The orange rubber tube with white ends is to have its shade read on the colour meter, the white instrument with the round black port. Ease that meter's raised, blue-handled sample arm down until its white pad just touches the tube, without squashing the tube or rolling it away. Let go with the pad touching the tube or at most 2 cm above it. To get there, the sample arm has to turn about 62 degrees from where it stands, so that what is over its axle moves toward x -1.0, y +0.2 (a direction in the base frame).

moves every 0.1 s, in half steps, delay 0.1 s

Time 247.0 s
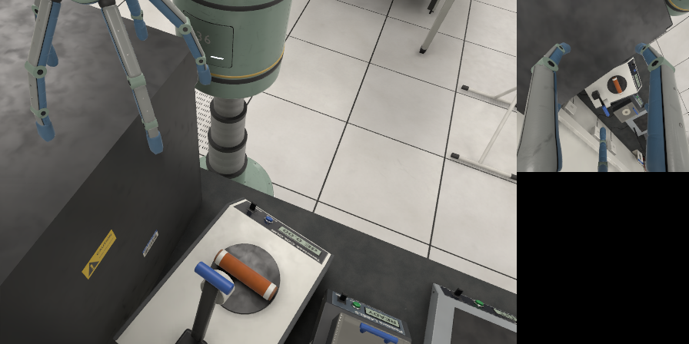C557 R467588335500600500592500461183t500400692i595469692m559581692r441581692l405469692e478502385

hold
Ri504499499l496499499
Ri515495493l485495493
Ri527491486l473491486
Ri530490483l465489479
Ri525492483l475492483
Ri515495488l486496488
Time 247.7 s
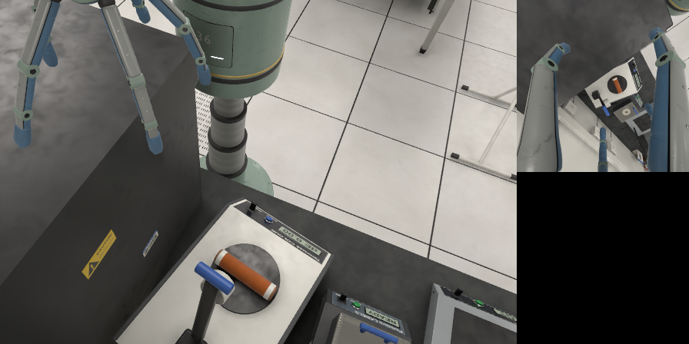C557 R467588335500600500592500461183t500400691i628458675m559581692r441581692l369457672e478502385

Ri506498495
Ri505498495l497499497
Rl494498495
R504500498500498502500t500506500m497495500r503495500
R512502497500494504500t500512500m493491500r507491500
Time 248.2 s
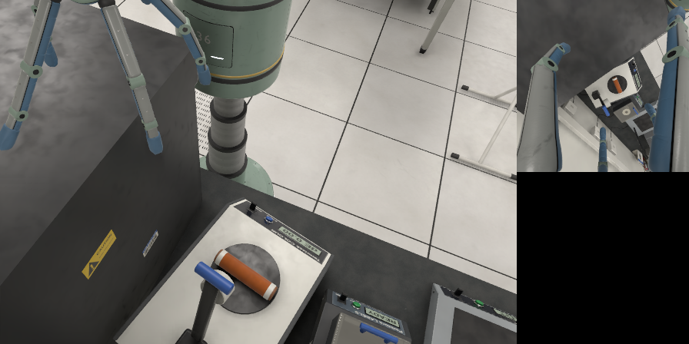C557 R467588335500600500592500462183t500400692i638455666m559581692r441581692l366457670e479502385

R524504493500490506500t500511500m493491500r507491500
R535506490501484510500t500508500m494491500r506491500
R543508486501480514500t500506500m494491500r506491500
R551510483501476516500t500505500m494491500r506491500
R555510483501476516500t500506500m494491500r506491500
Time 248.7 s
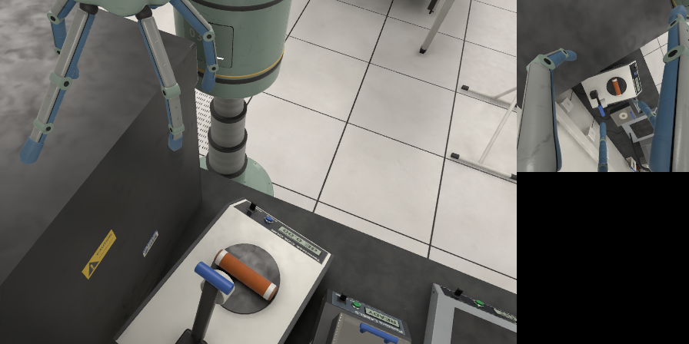C557 R474589332491600500596509474150t500417692i638455665m547565692r453565692l364456668e490503383

R553512483501476516500t500507500m494491500r506491500
R551514483501474516500t500508500m494491500r506491500
R553516483501474516500t500508500m493491500r507491500
R553514481501476516500t500509500m493491500r507491500
R551514481501476516500t500509500m497496500r503496500
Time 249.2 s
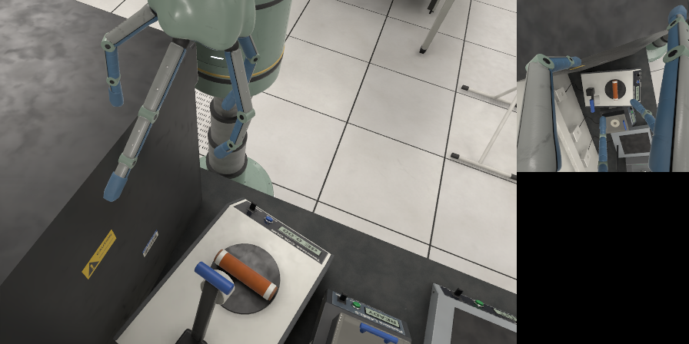C557 R488592328476597498597524497118t500429692i638455665m536550692r464550692l364456668e505509380

R549516479501474516500t500509500m497496500r503496500
R549518481501474514500t500509500
R549522481501476514500t500498500m500499500r500499500
R547522479499476516500t500509499i497501503m493490499r507490499l500500499
R547524479499474516500t500502500i500500499m500499500r500499500l498499497e550532495
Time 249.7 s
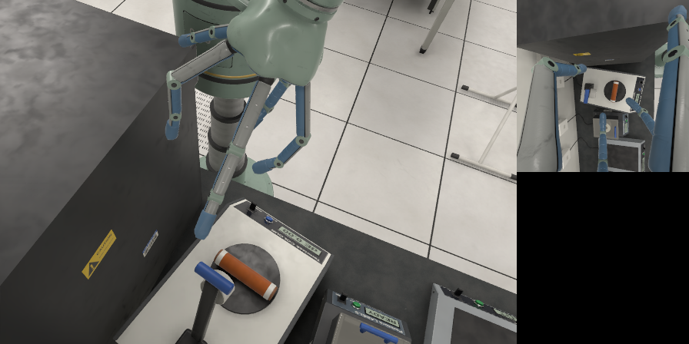C557 R500597322463593492591538519103t500438692i638455666m533545692r467545692l364456668e517519377

R545526478501474516500t500504500i501500499e552530495
R543528476501474516500t500501500l495498495e552530493
R539530474499474516500t500501500e546536495
R535532474499476516500t500501500l495498495e538544494
R529538474499476516500
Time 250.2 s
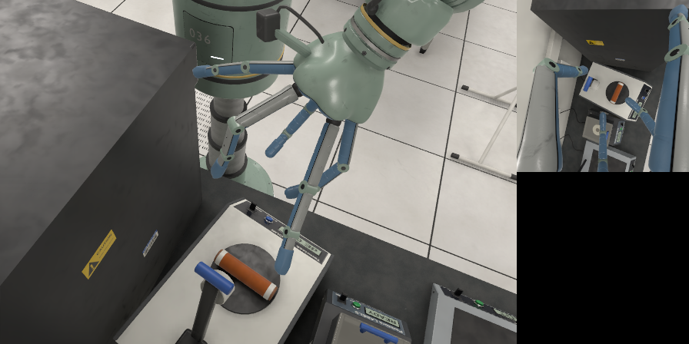C557 R510604315452586484577550539098t500445692i639455665m532544692r468544692l368457672e529529374

R524540471501474516500
R514544473501474516500
R505546474499474516500
R495546476499474516500
R489542479499476514500
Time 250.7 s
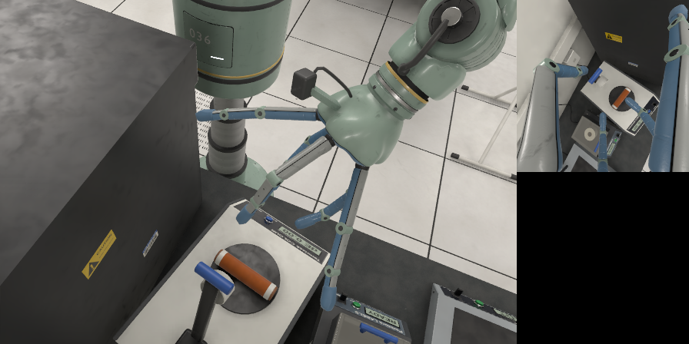C557 R514614307445579473558560555098t500445692i639455665m532544692r468544692l368457672e535541373

R483536483499480512500
R485526487499484510500
R488518493500488506500
R494508496
hold
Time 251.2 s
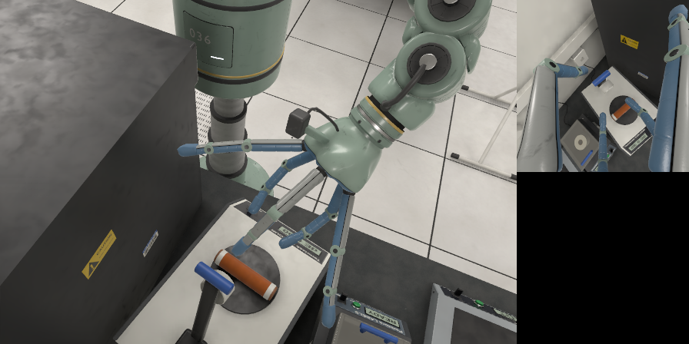C557 R511621303442574465544564563098t500445692i639455665m532544692r468544692l368457672e535544374

R500500500500500500500
hold
hold
R494508496t500503500m498497500r502497500l493498494
R488516491t500509500m495493500r505493500
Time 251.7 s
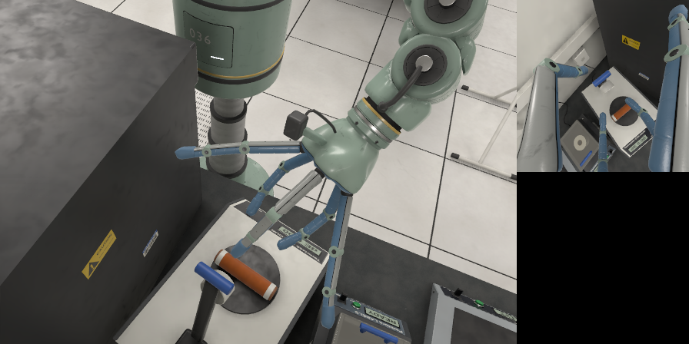C557 R510622303442574465544564563097t500445692i639455665m532544692r468544692l368457672e535544374

R481526485t500512500m493490500r507490500
R475530483500498500500t500512500m493490500r507490500
R475536483t500512500m493490500r507490500
R475534483t500512500m493490500r507490500
R475534483t500513500m492490500r508490500
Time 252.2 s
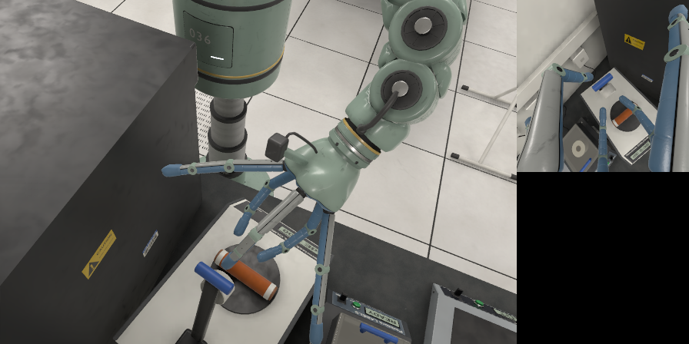C557 R505628299442574465543564564066t500462692i639455665m523532692r477532692l363455667e532549370

R473532482t500513500m492490500r508490500
R475532485t500511500m493490500r507490500
R479530485t500505498i498501502m497496498r503496498l500500499
R481526487t500502500i500500501m499498500r501498500l499500499
R485520489t500502500m499498500r501498500
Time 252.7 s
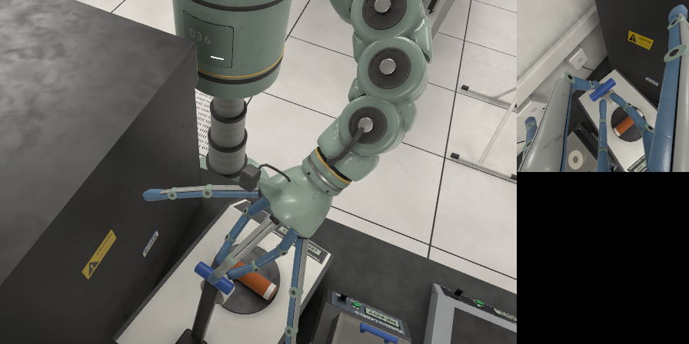C557 R499638295442574465543564564028t500480691i638455666m512517691r488517691l365456669e527557365

R488512491t500507499i496501503m496494499r504494499l498499498
R492508494t500500501i499500500m500499500r501499500l496499496
Rt500498501i503499497m500500501r502498500l495498495
Ri505498495r502497500l495498495
Rt500504500i506498494r501498500l496499496
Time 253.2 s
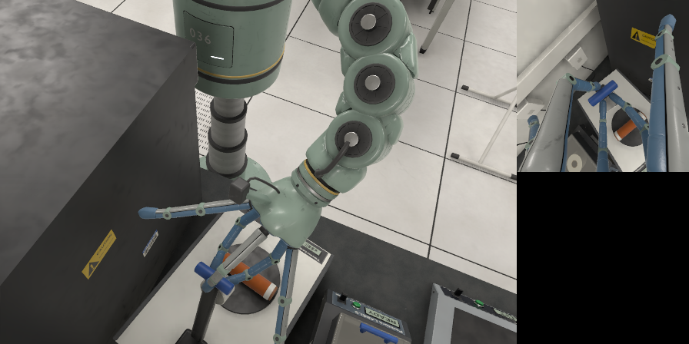C557 R497640293443574465543564564028t500482692i634457670m512516692r487518692l364456668e526558364

Rt500506499m499499499
Rt500506500r501499499
Rt500501500m498498499r502498499
Rt500504498i504499496m495494498r505493498l498499498
Rt500509495i500500499m493490496r508489496l502500501
Rt500512494i495502504m491489495r509488495l507502506
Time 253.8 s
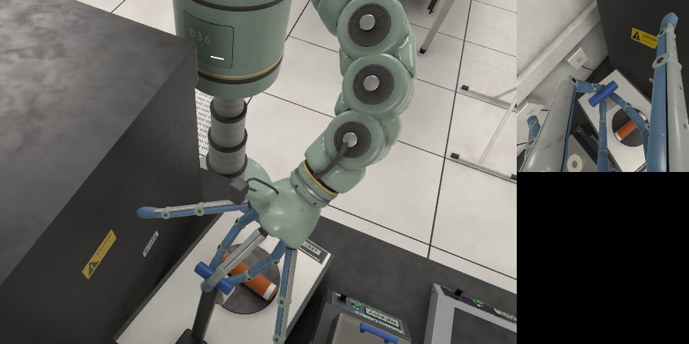C557 R497640293443574464543564564025t500487691i632457671m511516692r487518692l366456670e525558364

Rt500512495i494502505l508503507
Ri495501503m492490496l506502505
Ri497501502l505502504
Rm492490496l505501503
hold
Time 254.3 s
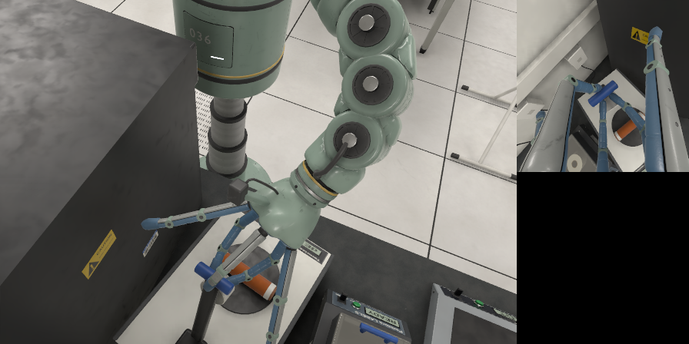C557 R497640293443574465543564564024t500487691i616462683m511515691r487518691l379461680e525558364

R500500502498500502500i503499498m492491496l501500501
R503502510496500504500m492491496l506502504
R511506521492500506500
R522514535489500509500m494493498l502501501
R528520546485500511500m494494498r507490497l501500500
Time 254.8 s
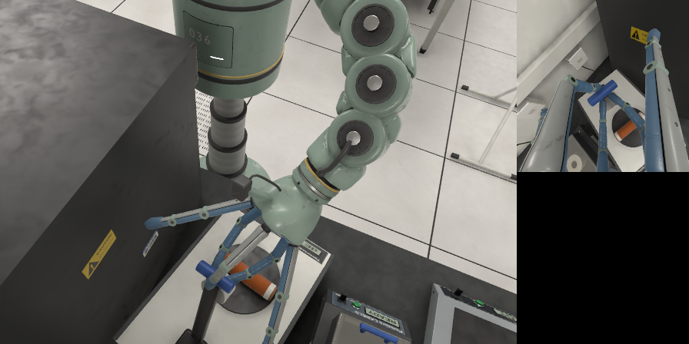C557 R498641296441571462542567561022t500486691i617462683m510513691r488517691l386463685e529558368

R531528552485500511500m494494498l501500501
R533534554485502511500t500514495m494493497r506491497l504501502e554530543
R531538552483502511500t500514494m494493497l502501501e556538539
R531540550483502511500m495494497r504493497l498499498e554544535
R530544546483502511500l501500500e552552529
